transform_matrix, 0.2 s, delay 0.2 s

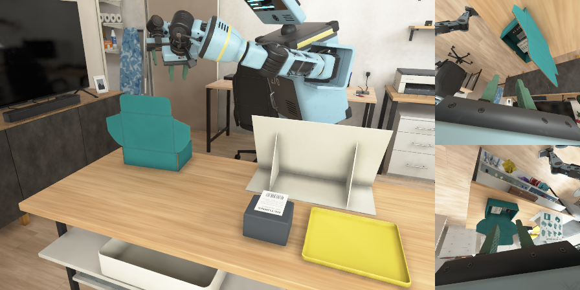R 646 -225 1170, -1 57 -82, -100 1 1, 36. L 643 219 1170, -2 -58 -82, 100 1 -3, 36. Base. Camera 845 1322 1350, -28 -88 -37, -95 30 1
right matrix: -0.013 -1.000 -0.005 0.646 -0.824 0.008 0.567 -0.225 -0.567 0.012 -0.824 1.170; gripper: 0.036
left matrix: -0.021 1.000 -0.017 0.643 0.816 0.007 -0.578 0.219 -0.578 -0.026 -0.816 1.170; gripper: 0.036
base: 0.000 0.000 0.000

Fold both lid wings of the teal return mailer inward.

right matrix: -0.013 -1.000 -0.005 0.645 -0.823 0.008 0.568 -0.226 -0.567 0.012 -0.823 1.170
left matrix: -0.021 1.000 -0.018 0.643 0.816 0.007 -0.578 0.218 -0.577 -0.027 -0.816 1.171
base: 0.021 -0.054 0.101
